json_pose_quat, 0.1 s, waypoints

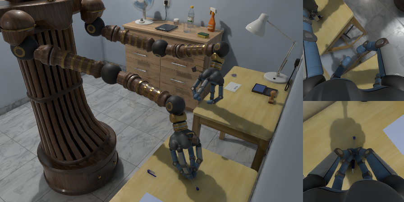R 1023 -206 32, 50 -35 -79, -86 -26 -43, 4, tips 0 -9 179, 11 2 180, 0 15 178, -14 0 178. L 901 170 130, 0 -53 -85, -100 0 0, 32, tips 0 26 163, 143 0 160, 0 -26 163, -146 0 157. Camera 1252 -838 794, -47 70 -54, 83 56 0
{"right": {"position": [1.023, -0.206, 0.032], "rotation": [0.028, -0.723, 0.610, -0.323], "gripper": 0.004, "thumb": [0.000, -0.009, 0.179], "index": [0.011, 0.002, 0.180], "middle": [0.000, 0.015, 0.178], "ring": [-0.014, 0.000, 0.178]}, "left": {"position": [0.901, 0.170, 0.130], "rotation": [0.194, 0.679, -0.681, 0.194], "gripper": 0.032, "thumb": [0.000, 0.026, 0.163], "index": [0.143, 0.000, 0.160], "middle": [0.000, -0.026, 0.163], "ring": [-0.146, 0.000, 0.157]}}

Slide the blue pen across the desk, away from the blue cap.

{"right": {"position": [1.022, -0.207, 0.041], "rotation": [0.027, -0.724, 0.609, -0.323], "gripper": 0.000, "thumb": [0.000, -0.005, 0.177], "index": [0.005, 0.001, 0.176], "middle": [0.000, 0.011, 0.176], "ring": [-0.009, 0.000, 0.176]}, "left": {"position": [0.900, 0.170, 0.128], "thumb": [0.000, 0.026, 0.162], "index": [0.147, 0.000, 0.156], "ring": [-0.147, 0.000, 0.158]}}
